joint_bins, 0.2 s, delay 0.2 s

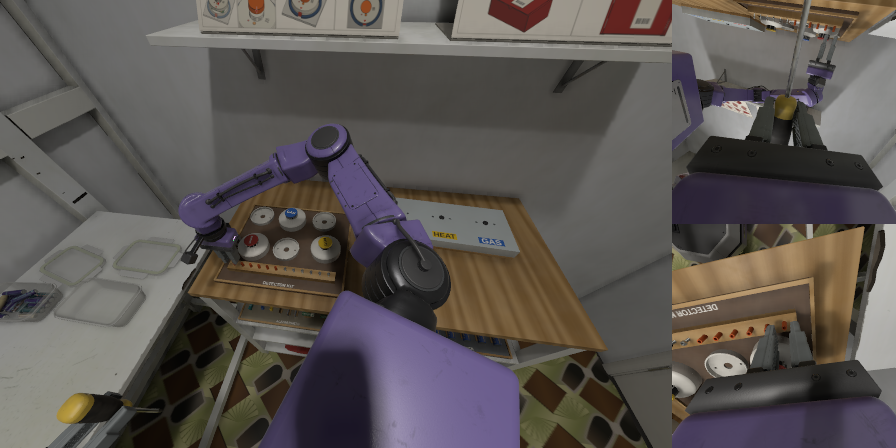R joints 105 46 58 93 -57 -81 135, 539 -248 65, 0 0 -100, 94 35 0, 20. L joints 79 73 76 122 14 -47 -103, 396 81 193, 0 -100 -6, 100 0 0, 29. Torso joints 804. Base. Head -62 49. Camera 86 -69 646, 30 -58 -76, -89 -46 0

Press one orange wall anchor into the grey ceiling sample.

127 127 127 127 127 130 127 52 128 128 128 128 128 128 128 0 128 128 128 128 128 128
